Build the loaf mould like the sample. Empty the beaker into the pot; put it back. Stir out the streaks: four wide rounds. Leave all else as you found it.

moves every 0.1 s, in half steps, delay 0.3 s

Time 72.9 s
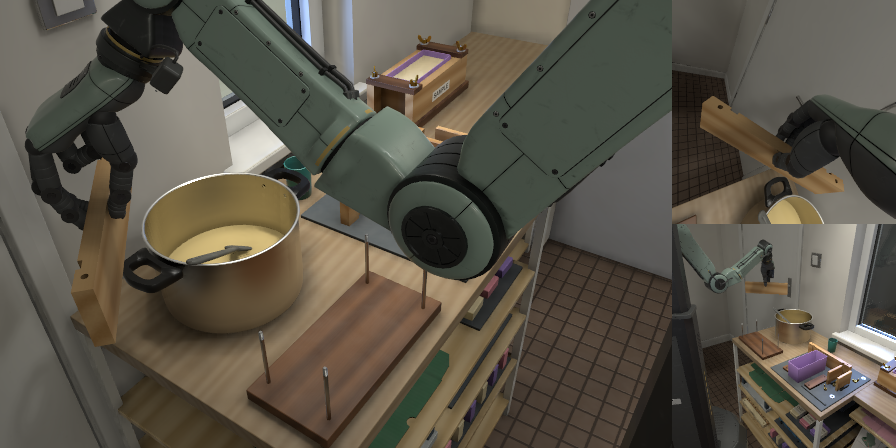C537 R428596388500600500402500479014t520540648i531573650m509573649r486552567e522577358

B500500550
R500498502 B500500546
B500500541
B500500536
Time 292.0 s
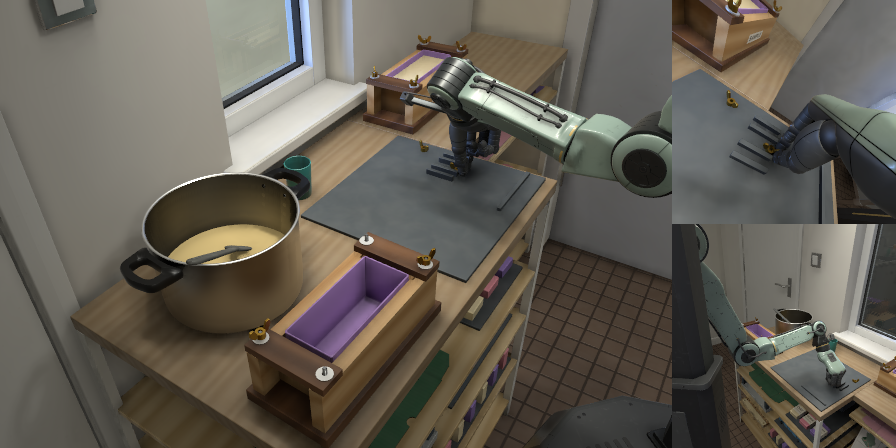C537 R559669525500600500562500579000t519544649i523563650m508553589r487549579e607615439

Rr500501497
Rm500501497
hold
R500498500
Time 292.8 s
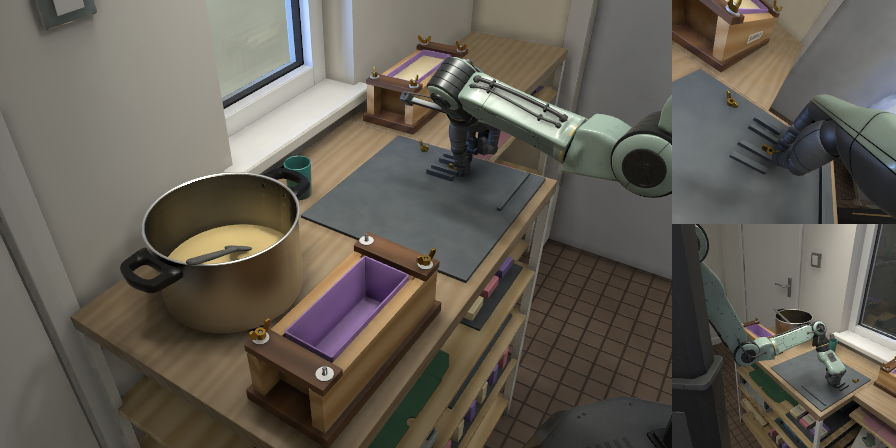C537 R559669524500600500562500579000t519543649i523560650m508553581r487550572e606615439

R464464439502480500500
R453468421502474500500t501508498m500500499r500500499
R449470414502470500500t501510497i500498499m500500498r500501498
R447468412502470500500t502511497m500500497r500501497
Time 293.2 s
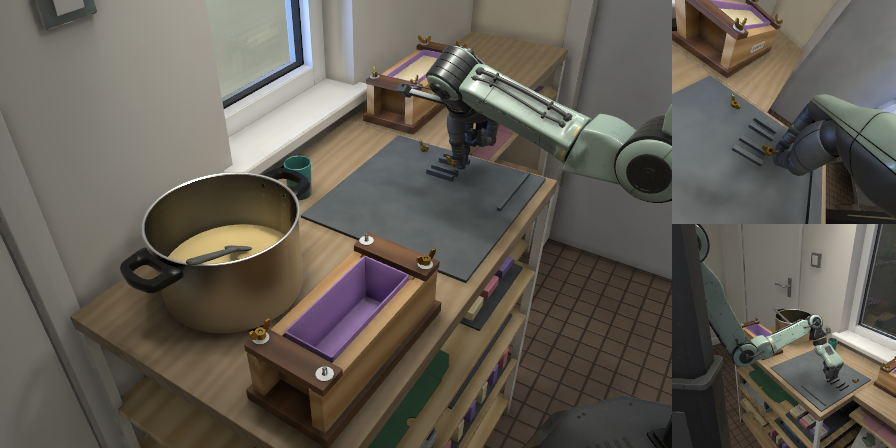C537 R556661519500600501557499582000t520543649i523560650m508553581r487550572e607615437

R447468412500470500500t502512497i501496499m500501497r500501497
R447470410500470500500t502513496i501495498m500501497
R447468410500470500500i501494498r500501498
R447468410500470500500t501510497i501491497
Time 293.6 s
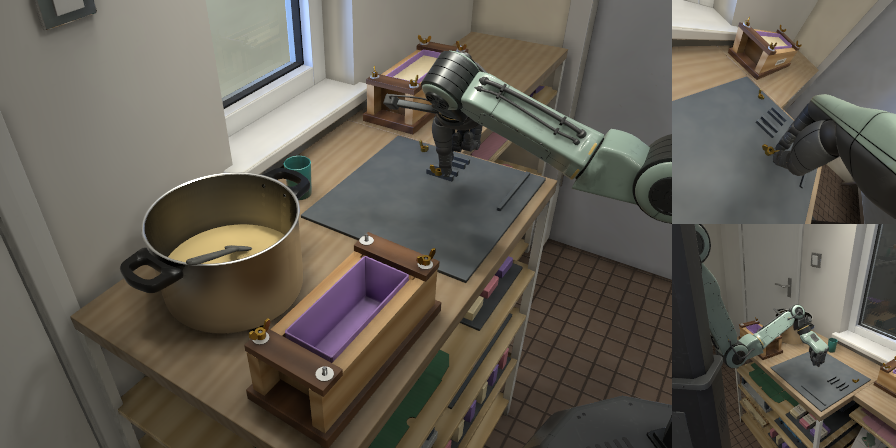C537 R544654500500600503537497593000t520543649i523561650m508553579r487551570e610618428

R447470412500470500500
R447470412500470500500
R447468412500470502500
R447468412500470502500
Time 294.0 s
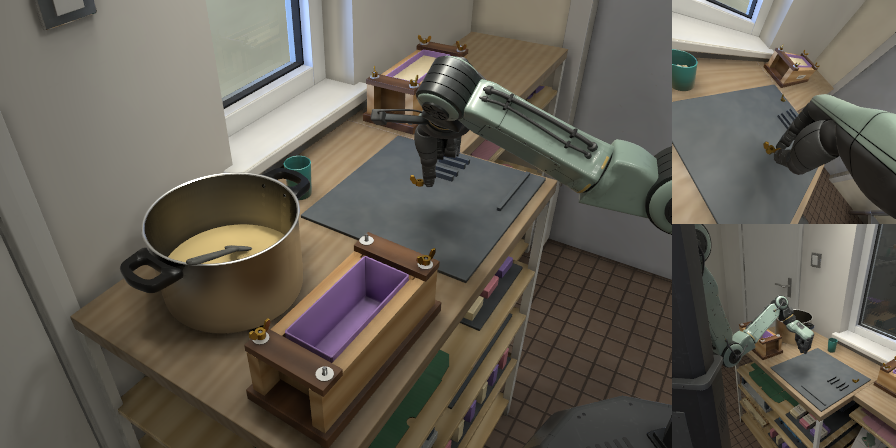C537 R534648483500600505518496598000t520546648i522564651m508554576r487552568e610618422

R447468410502468500500
R447468412502470500500
R448470418500472502500
R454474425498474502500
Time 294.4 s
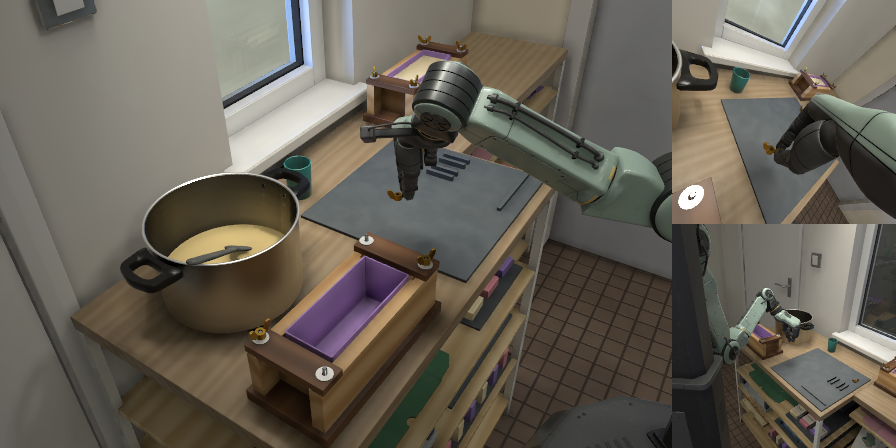C537 R521640461498600506492494599000t519546648i522563651m508554576r487552568e608618418

R465488445498480502500
R479502465500488500500t502507498i501492497m500500499
R491514483500494500500t502508498i501491497
R497518494t502505498i501494498
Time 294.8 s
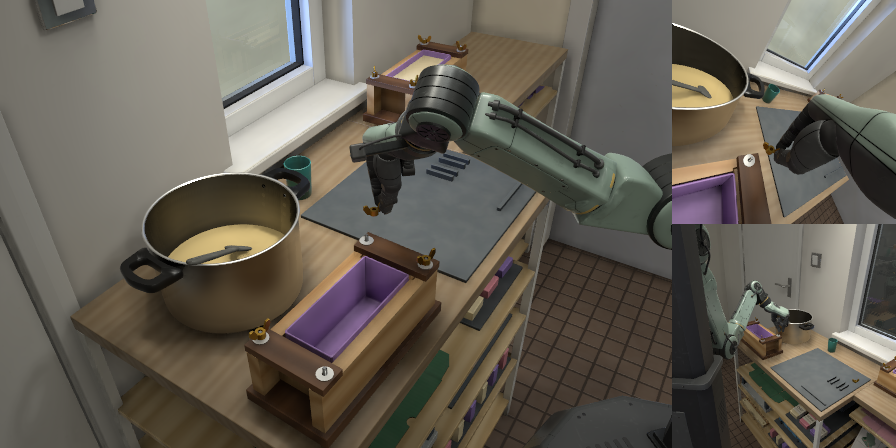C537 R510634444496600507472492596000t519546648i522563651m508554576r487552568e603617414

Rt502503499i501496499m500499502r500499501
R500504500m500499503r500499502
Rt501504499m500499504r500499503
hold
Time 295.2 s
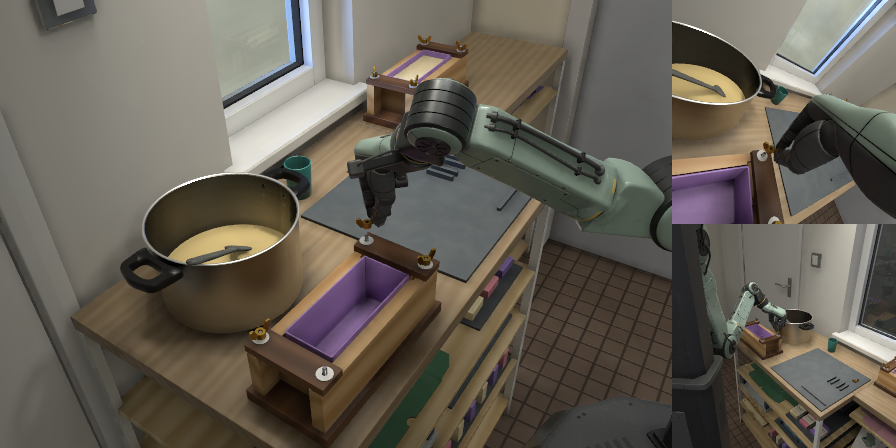C537 R508637441496600507468492595000t520545648i522563651m508554575r487552568e603617413

hold
hold
R500502500502504502500
R502504500507506503500
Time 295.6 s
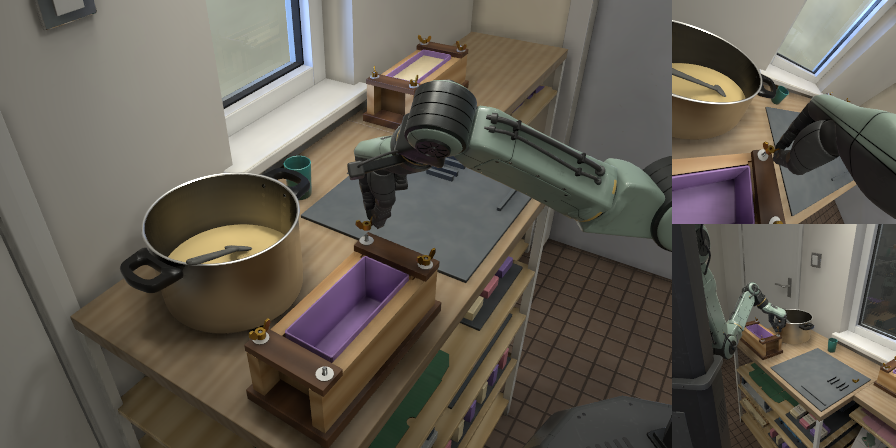C537 R508637441496600507469492595000t520545648i523563651m508553579r487551570e603617413

R502506498509508502500
R502506498508508501500
R500506500506506501500
R500508500
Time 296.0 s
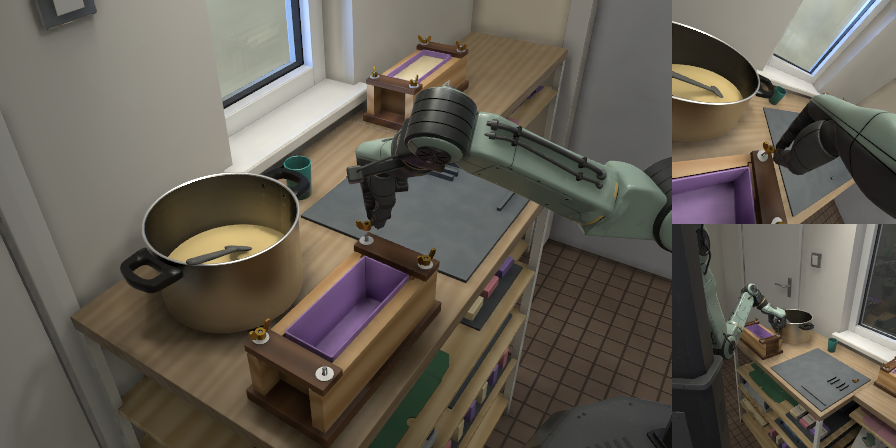C537 R509638441495599510472489595000t520545648i523563651m508553580r487551571e604617412

R500512500
R500510500
R500506500
R500504500
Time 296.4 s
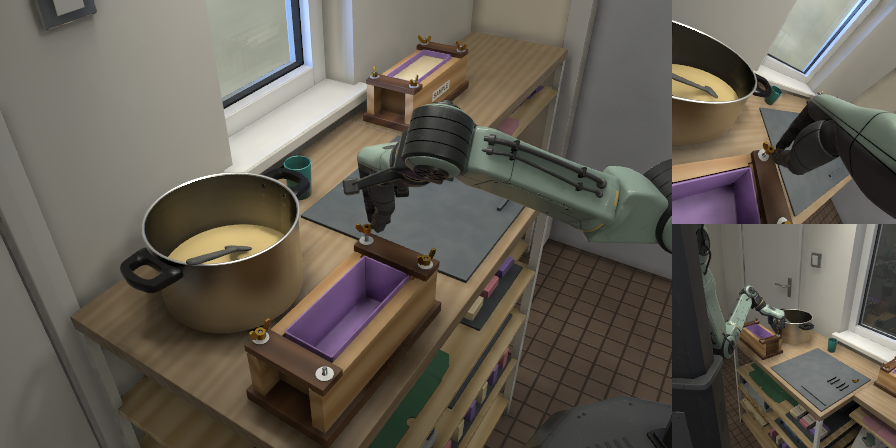C537 R509639441495599514475485596000t520545648i523563651m508553580r487551571e604617411

R500506498
R500506498
R498504500
hold
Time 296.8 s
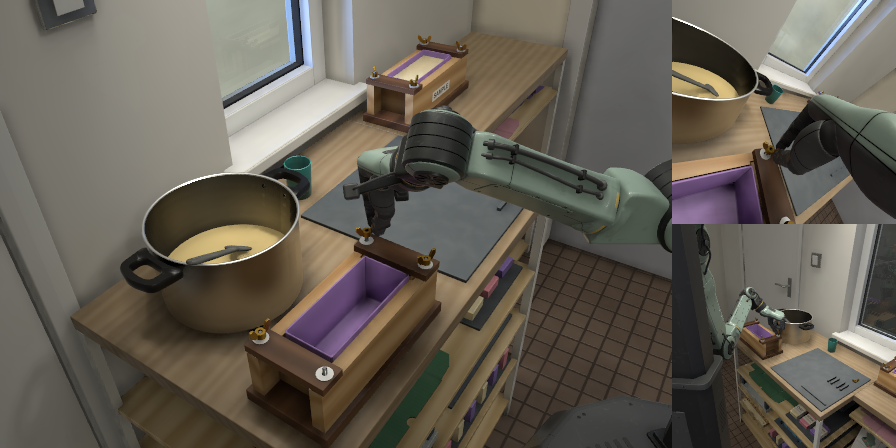C537 R509641441495599514475485596000t520545648i523563651m508553580r487551571e604617411

hold
R500500500
hold
hold
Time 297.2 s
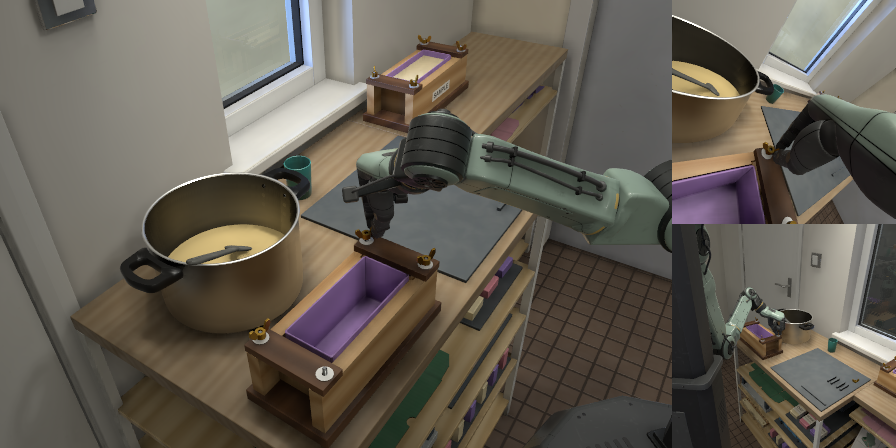C537 R508642441495599514475485596000t520545648i523563651m508553580r487551571e604617411

R500504500
R500506500t501503499i500497499m500500501r500500501
Rt500501500i500499500
Rt500499500i500501500m500500499r500500499
Rm500500499r500500499
Rt500499500i500501500
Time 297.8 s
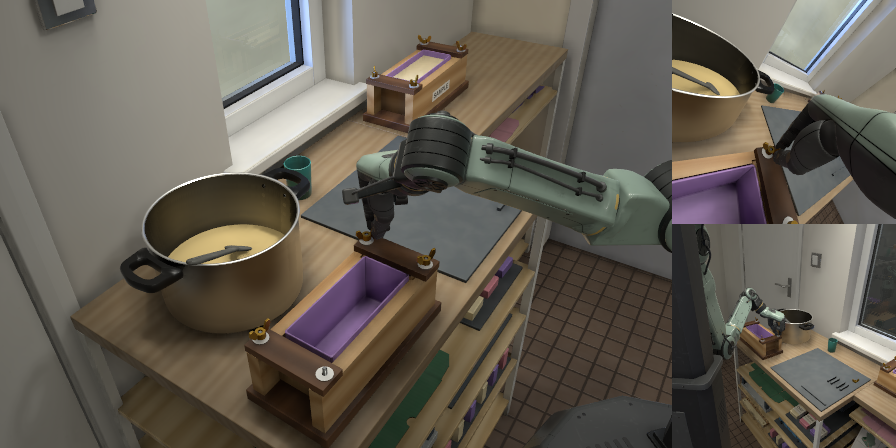C537 R508642441495599514475485596000t520545648i523563651m508553580r487551571e605617411

Rt501499500i500504501
Rt501497500i500506500
Rt500492500i498514500m500500503r500499503
Ri498512498m500499506r500498506
Rt499496500i498511498m500500507r500499506
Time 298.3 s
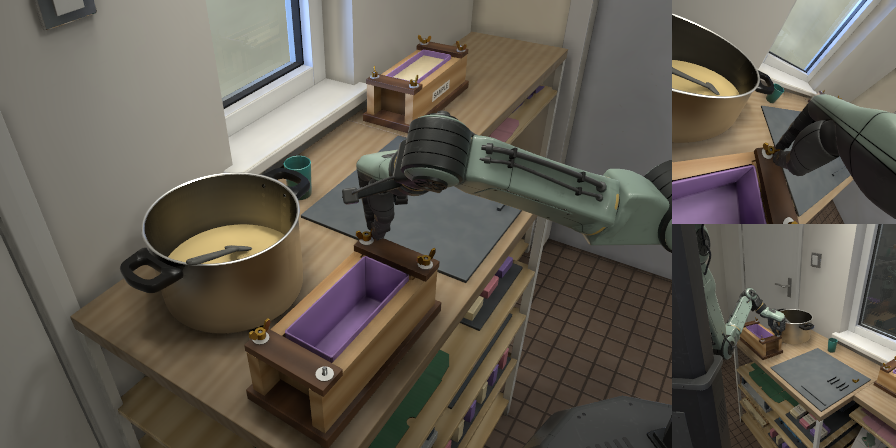C537 R508642441495599514475485596000t519543648i523563651m508553579r487551570e605617411

Rt500500501i499503499m500500503r500499506
Rt500502500i500499501m500500503
Rt500503500m500500503
Rr500500501
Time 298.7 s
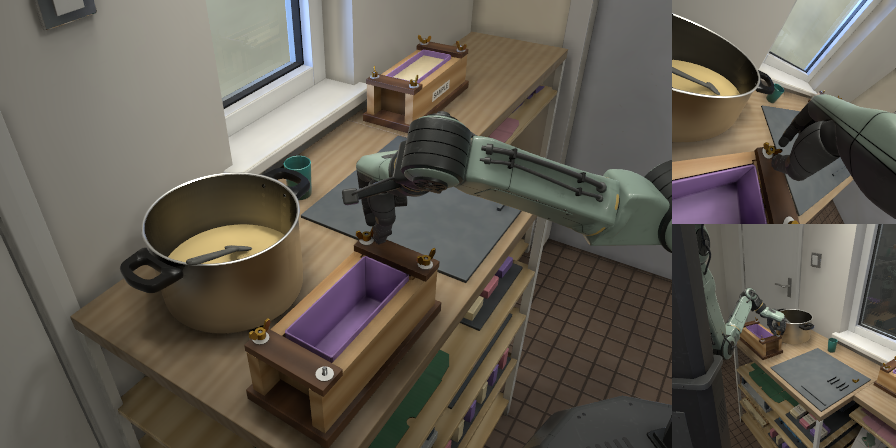C537 R508642441495599514475485596008t519536648i521573650m508552584r487549574e605617411

Rt500501500
Rm499500501
R500498500
R500486500
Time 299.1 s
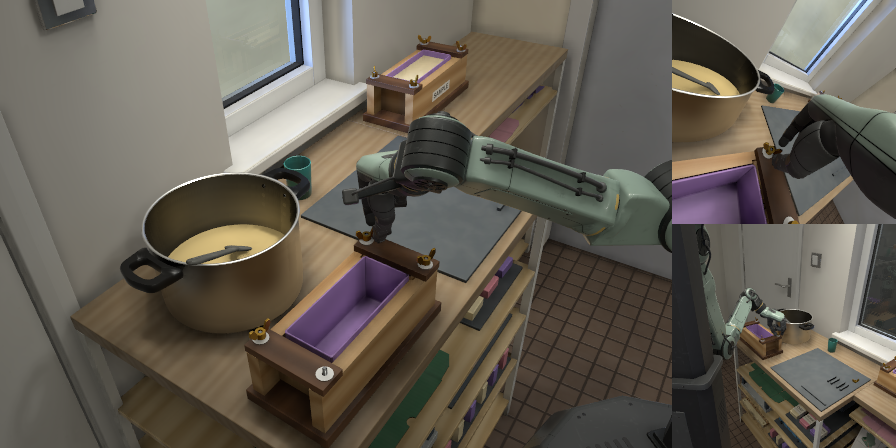C537 R508642441495599514475485596005t519539649i521574650m508553589r487548579e605617411

R501474504500498500500
R505464517500492498500
R510460535499484496500
R515464556499474496500
R520470574499468496500
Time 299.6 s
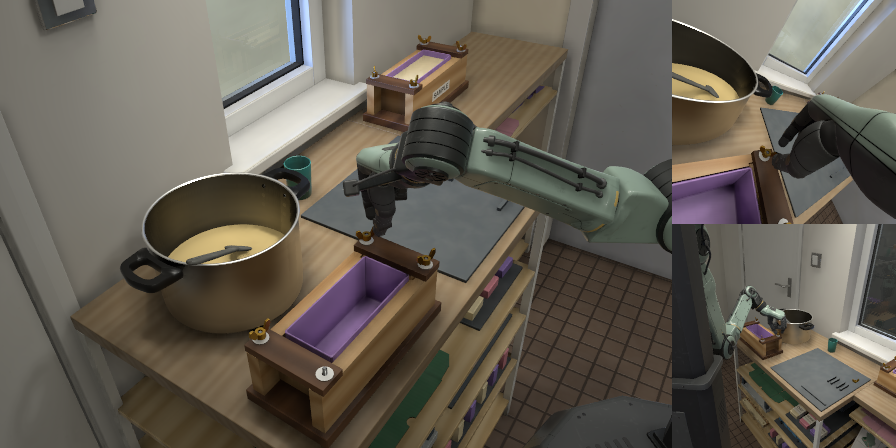C537 R508639442495599514474485595005t519538649i521574650m507552589r487548579e604617411

R523480581499466496500
R522490585501464496500
R522498587501464496500
R524500587501464496500
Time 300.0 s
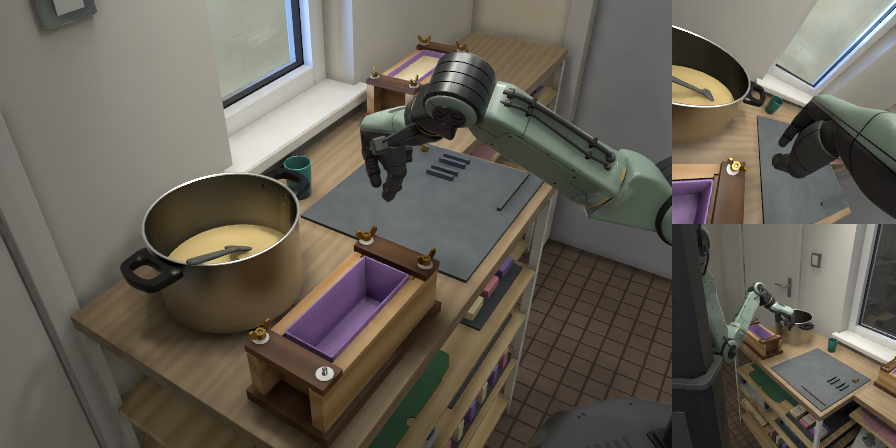C537 R512631455495599512454487588005t519538649i521574650m507552589r487548579e607618415

R524500587501464496500
R524500587503466495500
R522500587503466495500
R522500585503464495500
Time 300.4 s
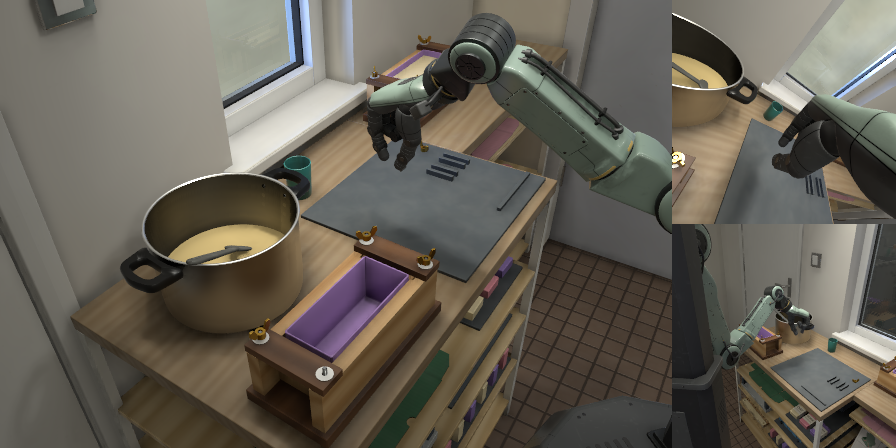C537 R517631474496599511431490572005t519538649i521574650m507552589r487548579e613619421

R524498587503464495500
R524500587503464495500
R524502585503464495500
R524506585503464495500
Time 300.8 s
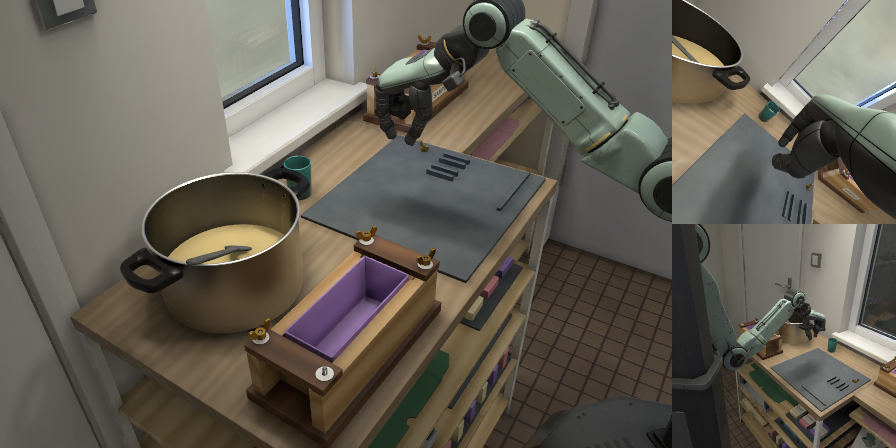C537 R522631493497599511414492550005t519538649i521574650m507552589r487548579e613618429

R522512583503466495500
R521520580504466497500
R520528578506464497500
R522536575506464497500
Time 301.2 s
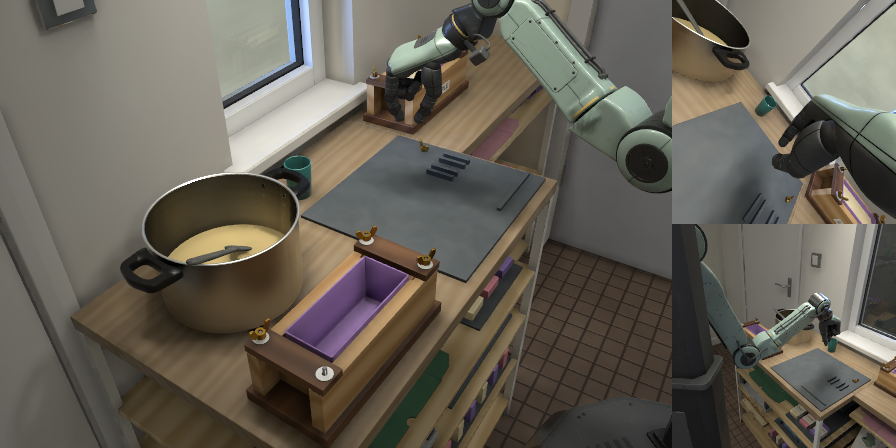C537 R528632512497599512403494525005t519538649i521574650m507552589r487548579e610615442

R521542571506464497500
R519548570506466497500
R518546566506468499500
R517544560506470499500
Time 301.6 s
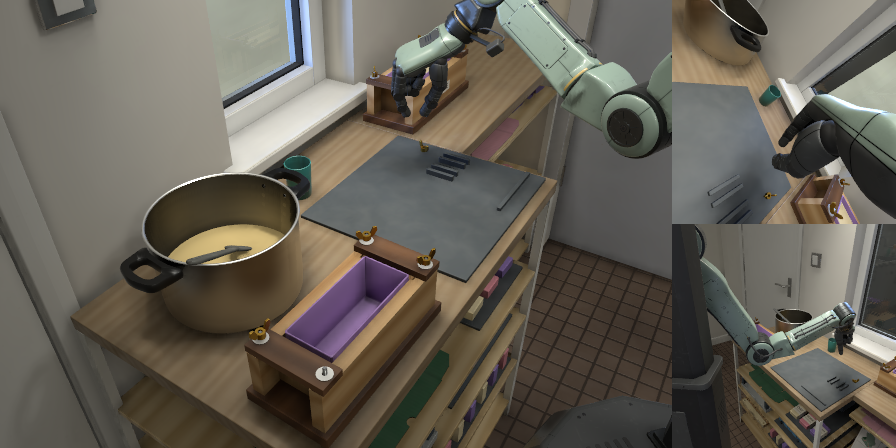C537 R533639529496599514400496497005t519538649i521574650m507552589r487548579e608609455

R516540554506472497500
R515536550504474497500
R512534541504478499500
R507530525504488499500
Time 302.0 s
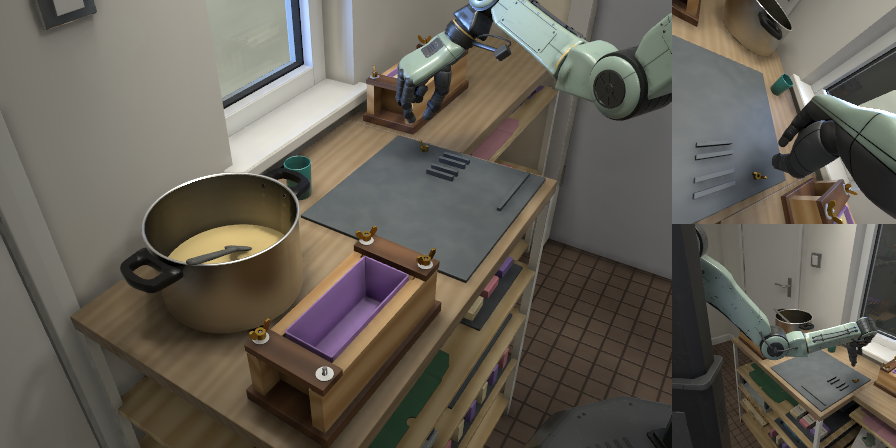C537 R536649544494598516404498473005t519538649i521574650m507552589r487548579e606601469

R504526511502494500500
R503522504
R500518502
hold
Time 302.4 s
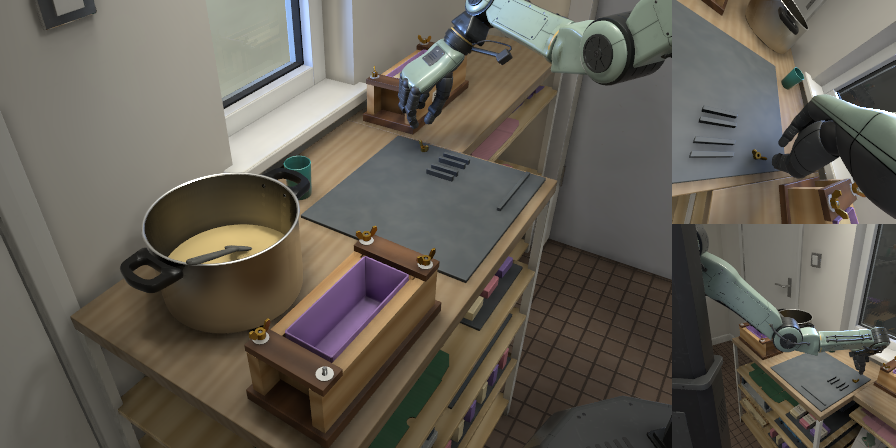C537 R538656551492598517408500460005t519538649i521574650m507552589r487548579e604592480

hold
R500500498
hold
hold
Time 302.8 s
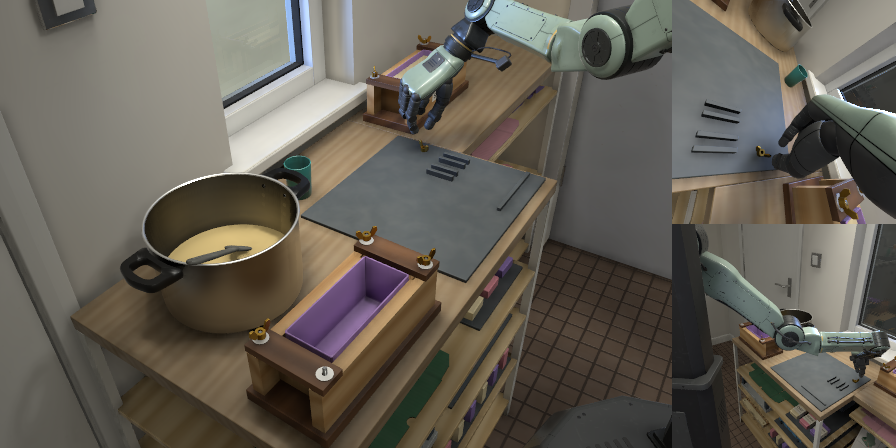C537 R539659552492598517409500459005t519538649i521574650m507552589r487548579e604590481

hold
R500512502
R499526504500498500500
R499534504
R500538502
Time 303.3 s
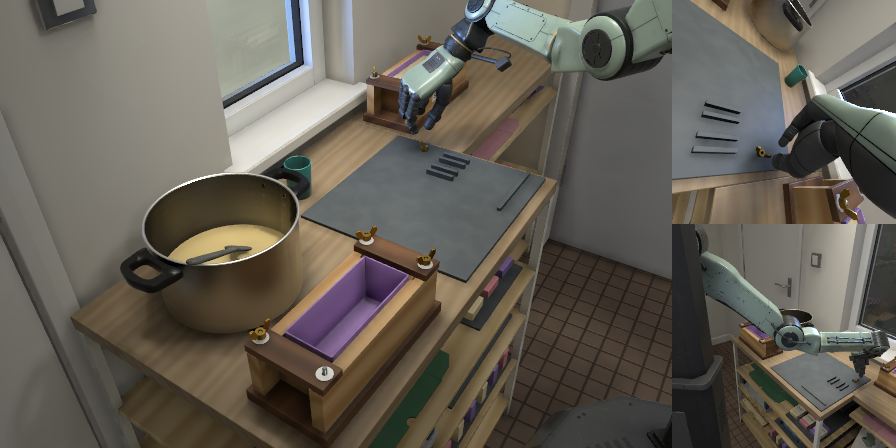C537 R539659552492598517409500460005t519538649i521574650m507552589r487548579e604590481

R500532502
R500522500
hold
hold
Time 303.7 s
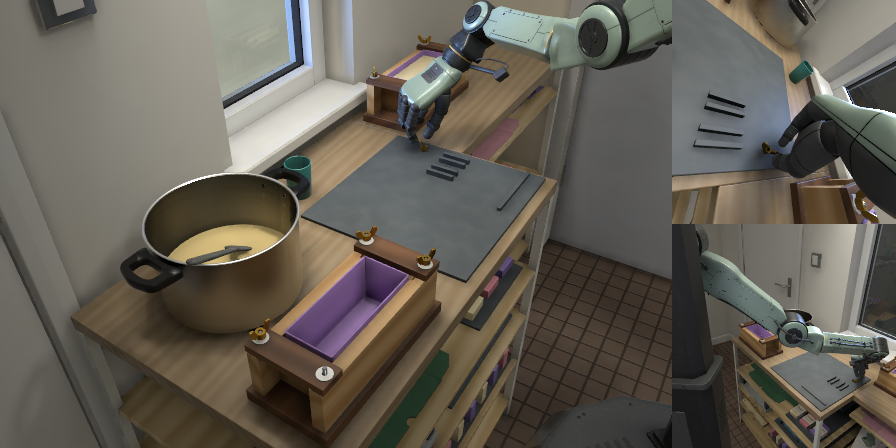C537 R538667552492598517409500459005t519538649i521574650m507552589r487548579e603587484

Rt500502500i500498500
Rt500505500i500495500
Rt500505500i500494500
Rt500505500i501494500
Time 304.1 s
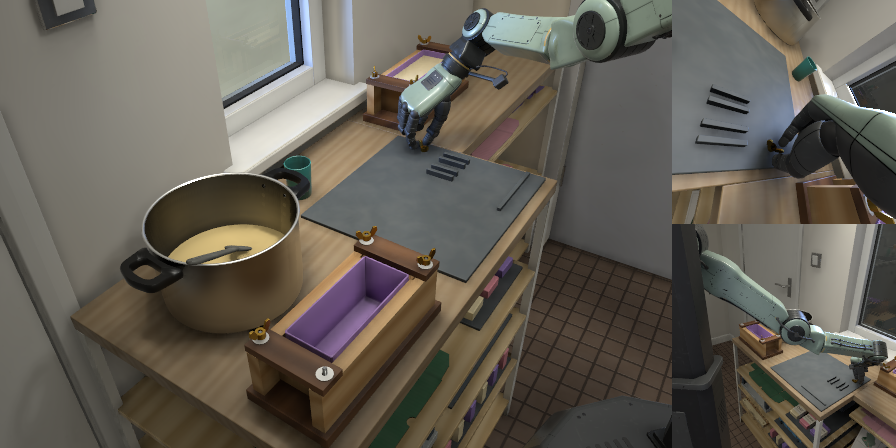C537 R538669553492598517409500459005t519538649i521574650m507552589r487548579e602585486

Rt500505500i501494500
Rt500505500i501494500
Rt500505500
Rt500501499
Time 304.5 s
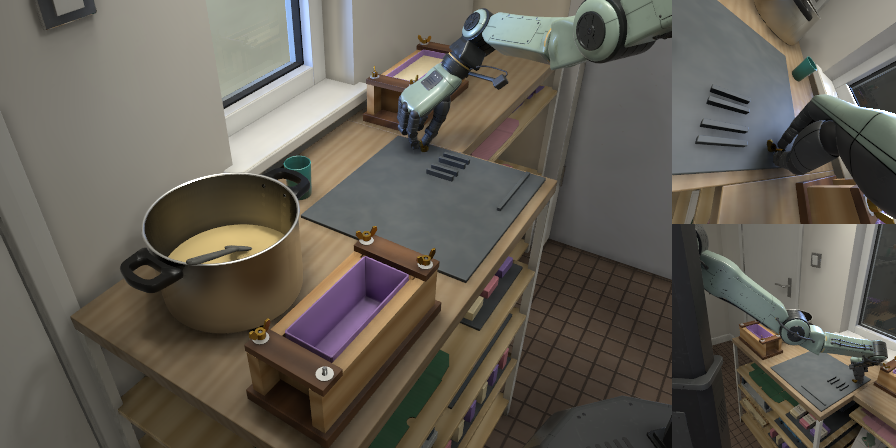C537 R538669553492598517409500459000t520543649i521569651m507552589r487548579e602585485

Rt501505498i501493498m501500499r500500499
Rt501509497i502489496m501500496r500500496
Rt501511497i502489496
Rt501512496i501489496m500500496r500500496
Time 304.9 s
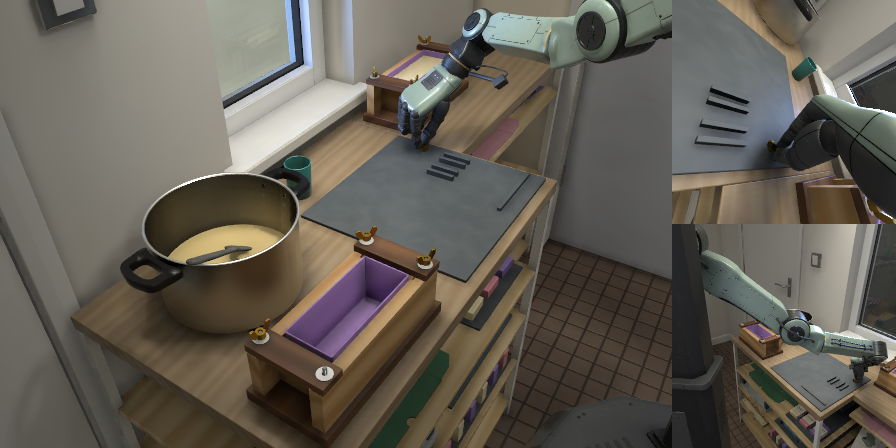C537 R538669553492598517409500459000t519546649i522566651m507552589r487548579e602585485

R500498500i501489496m500500496r500500497
R500488498m500500496r500500497
R499476492500502500500t502510497m500500496r500501497
R494470479500504500500
